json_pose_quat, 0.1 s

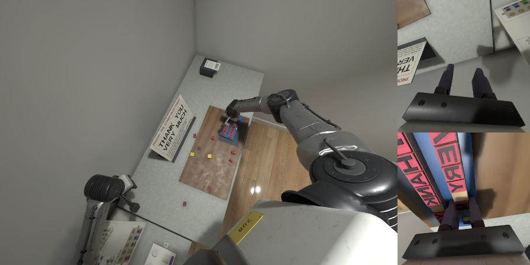R 415 -488 41, 1 -2 -100, 90 43 -1, 23. L 400 190 297, 0 0 -100, 0 100 0, 40. Base. Head -40 69. Camera 203 -36 966, 28 -23 -93, -64 -77 0
{"right": {"position": [0.415, -0.488, 0.041], "rotation": [0.009, 0.535, 0.845, -0.008], "gripper": 0.023}, "left": {"position": [0.400, 0.190, 0.297], "rotation": [0.000, -0.001, 1.000, 0.001], "gripper": 0.040}, "base": [0.000, 0.000, 0.000], "head": [-0.694, 1.199]}

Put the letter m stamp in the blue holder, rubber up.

{"right": {"position": [0.415, -0.488, 0.040], "rotation": [0.009, 0.535, 0.845, -0.009], "gripper": 0.040}, "left": {"position": [0.400, 0.190, 0.298], "rotation": [0.000, 0.000, 1.000, 0.000]}}
